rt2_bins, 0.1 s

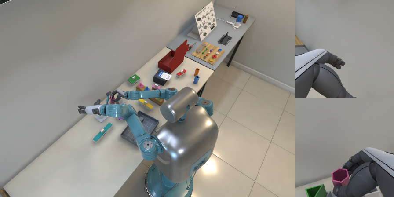R 655 152 112, 25 71 -66, 95 -32 0, 30, tips 15 23 124, 21 68 125, 4 68 125. L 477 379 426, 84 -14 -53, -17 -99 0, 96, tips 15 12 123, 21 -106 124, 4 -106 125. Base. Camera -258 552 1381, 47 -39 -79, -61 -79 3

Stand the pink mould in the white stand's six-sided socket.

0 129 128 123 128 128 128 214 128 128 128 128 128 128 128 128 128 128 128 128 128 128 128 0 128 128 128 128 128 128 128 128 128 128 128 128
